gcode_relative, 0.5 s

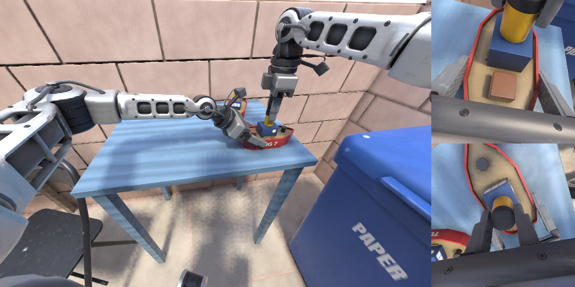R 556 -43 106, 0 0 -100, -99 -15 0, 30. L 542 -13 31, 34 -77 -55, -91 -40 -1, 88. Base. Head 15 39. Camera 123 22 315, 75 19 -63, 25 -97 0

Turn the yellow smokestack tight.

T1 G91 G1 X0.3 Y0.0 Z-0.3 A0.0 B0.0 C-30.5 S43.5
T2 G91 G1 X0.0 Y0.0 Z0.0 A0.0 B0.0 C0.0 S81.8
